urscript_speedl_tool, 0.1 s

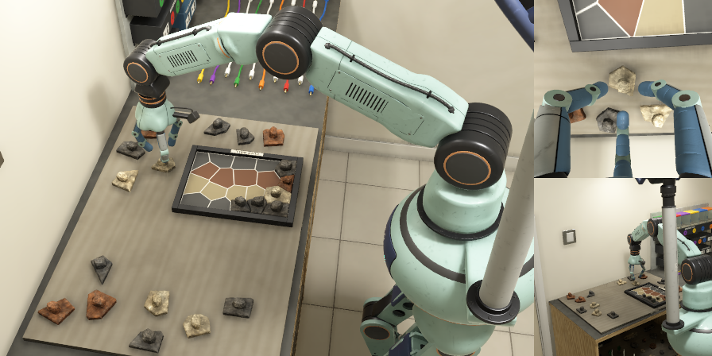R -241 1071 1088, 1 100 0, -67 1 -74, 45, tips 0 -30 147, 26 15 146, -26 15 146. Base. Camera 1145, 1 73 68, 100 -1 0

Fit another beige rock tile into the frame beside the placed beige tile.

speedl(in_tool([-0.003, 0.003, 0.023, 0.00, 0.00, 0.00]), a=5)
rq_move(175)
set_thumb([0.000, 0.000, 0.000])
set_index([0.000, 0.000, 0.000])
set_middle([0.000, 0.000, 0.000])
set_base([0.000, 0.000, 0.00])
